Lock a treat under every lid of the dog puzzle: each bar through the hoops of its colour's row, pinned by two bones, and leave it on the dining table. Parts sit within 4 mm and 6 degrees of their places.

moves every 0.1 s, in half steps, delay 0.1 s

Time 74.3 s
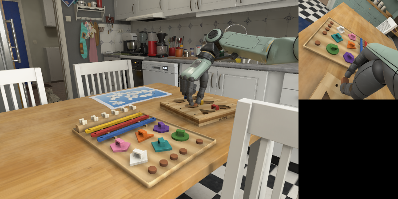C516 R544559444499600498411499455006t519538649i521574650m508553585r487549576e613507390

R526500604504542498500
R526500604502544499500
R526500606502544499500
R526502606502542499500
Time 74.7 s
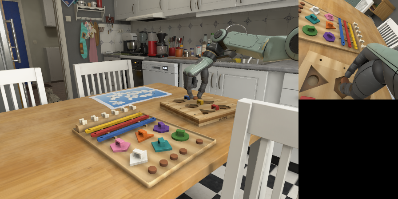C516 R550559468499600499401499486006t519538649i521574650m508553585r487549576e612505398

R526504606502542499500
R525506602504542498500
R522512595504540498500
R519518577502532499500
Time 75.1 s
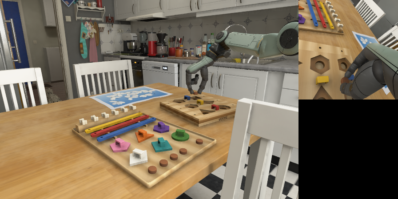C516 R555561490500600499402500517006t519538649i521574650m508553585r487549576e612501408

R512524551502520499500
R507522527502512499500
R502512510
hold
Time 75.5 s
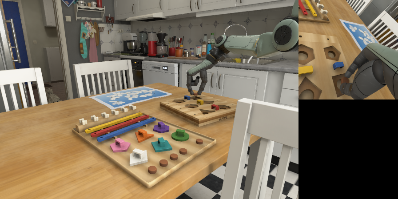C516 R557565497500600499404500527006t519538649i521574650m508553585r487549576e612499412

hold
hold
R500512504500498500500
R501524508
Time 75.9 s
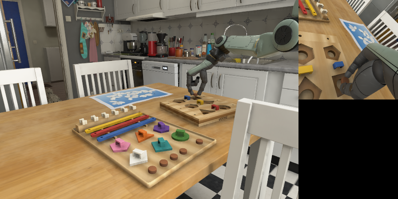C516 R557565497500600500404500527006t519538649i521574650m508553585r487549576e612500412

R502524506500498500500
R501520502
R500510500
hold
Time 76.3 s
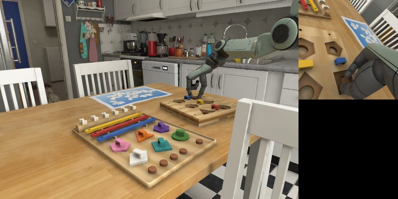C516 R557570498500600499403500526006t519538649i521574650m508553585r487549576e611498414

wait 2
Rt500502500i500499500
Rt500501500
Rt500499500i500501500
hold
Rt500499500i500501500
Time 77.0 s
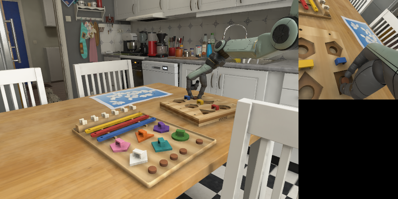C516 R557570498500600500403500526007t519537649i521575650m508553585r487549576e611498414

Rt500499500i500502500
Rt500498500i499503500
Rm500500501r500500501
Rm500500502r500499502
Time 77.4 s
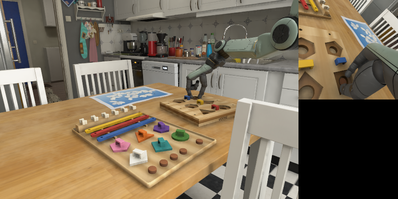C516 R557570498500600500403500526010t519536649i521577650m508553585r487549576e611498414

Rm500500502
R503498501r500500501
R503482501t500498500
R500466500t500498500
R500464500t500499500m500500501r500500501
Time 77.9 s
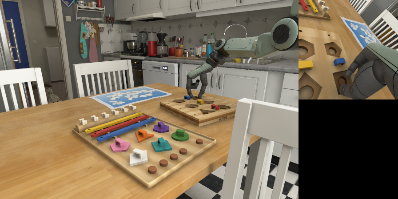C516 R557566498500600500403500526012t519534649i520578650m508553587r487549578e612499413

R500472500m500500502
R500484500m500500502r500500501
R497494499r500500501
Rm500500501
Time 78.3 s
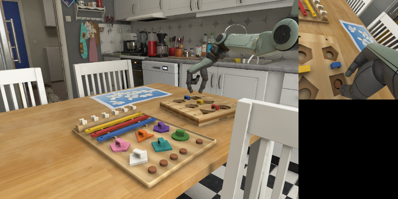C516 R557562498500600500403500526012t519534649i520578650m508552589r487549579e612499413

hold
R500498496i500501500
R496490480501494502500
R491482458501488502500
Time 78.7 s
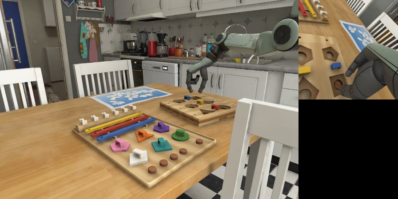C516 R557561496500600500403500524013t519534649i520579650m508552589r487549579e612500412

R487484432500484500500
R482490410500480500500
R480496400500476500500
R480500400499474498500
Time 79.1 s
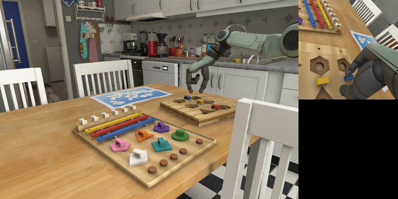C516 R554559481499600501401499512013t519534649i520579650m508552589r487549579e613503403

R483502401497476499500
R482504399498476501500
R480504398498476501500
R480502400498476501500
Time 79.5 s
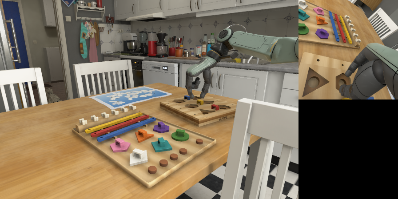C516 R549559456500600501400500491013t519534649i520579650m508552589r487549579e616507386

R480500400498474501500
R480502400498474501500
R480502400498476501500
R480502400498476501500
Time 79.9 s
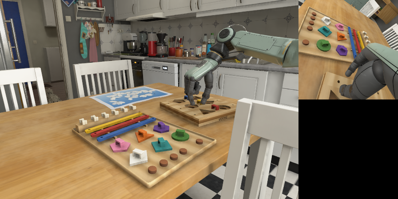C516 R545559436500600501403500474013t519534649i520579650m508552589r487549579e619509378

R480502400498476501500
R480502400496476502500
R480504400496476502500
R481510402498476501500
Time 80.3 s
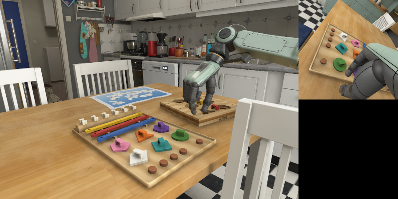C516 R541560411499600500411500455013t519534649i520579650m508552589r487549579e626509368

R482520410498478501500
R483530423498482501500
R489534448498488501500
R496534474498494501500
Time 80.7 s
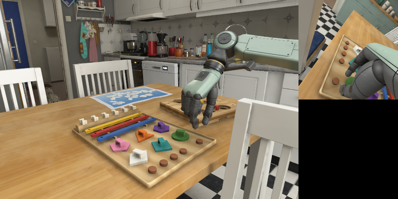C516 R538565395500600500418500443013t519534649i520579650m508552589r487549579e629509367

R499522492
R499508498499500503500
R498500501
hold
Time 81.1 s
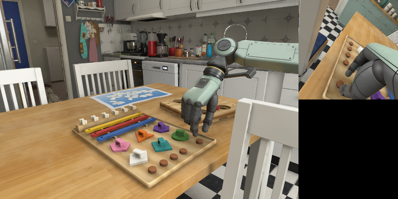C516 R537568393499600500419499442013t519534649i520579650m508552589r487549579e630509366

hold
hold
R500512500
R500524500
R499526498
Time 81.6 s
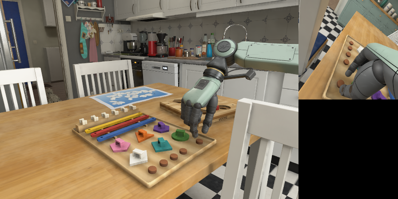C516 R537570393499600500419499442013t519534649i520579650m508552589r487549579e630509366

R499522498
R500518500
R501514502
R501510502
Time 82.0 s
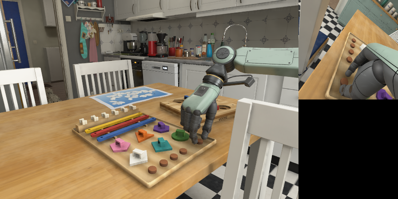C516 R537575393499600500419499442013t519534649i520579650m508552589r487549579e630509367

hold
hold
Rt500503500i500495500
Rt500505500i501494500
R500502500i501493500
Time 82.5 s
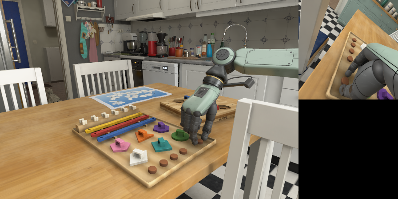C516 R537575393499600500419499442012t520534649i521578651m508552589r487549579e630509367

Rt500504500i501492499
Rt500499500i500496499
Rt500502499i500496499m500500499r500500499
Rm500500497r500500498
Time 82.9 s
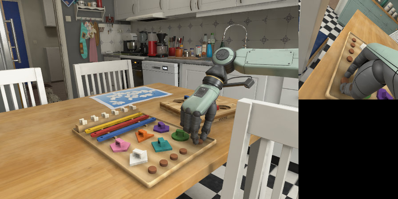C516 R537575393499600499419498442006t520538649i521573651m508552589r487549579e630509367

Rr500500497
Rm500500497
hold
hold
hold
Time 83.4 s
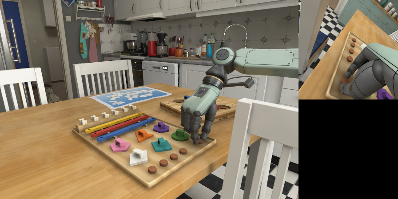C516 R537575393499600499419498442006t519537648i521573651m508553585r487549576e630509367

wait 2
R502490499
R502470499
R505450513
R513434536
